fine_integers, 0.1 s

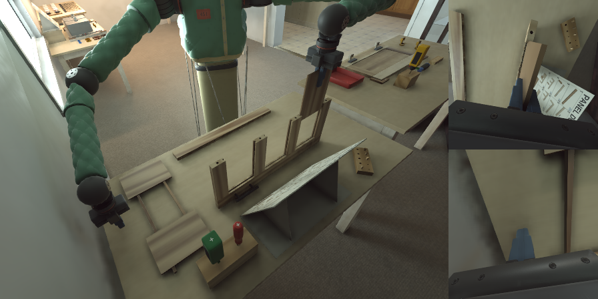R 927 -429 43, 0 0 -100, -53 85 0, 0. L 622 353 360, -1 0 -100, 86 52 -1, 5. Base. Camera 1365 -35 782, -72 2 -69, 9 99 -7
92685,-42943,4336,8626,-30190,59,0,62234,35288,36022,-15448,-27323,91,462,0,0,0

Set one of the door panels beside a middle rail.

92682,-42933,4345,8651,-30180,44,15,62216,35271,32867,-15448,-27302,110,0,1,-2,0
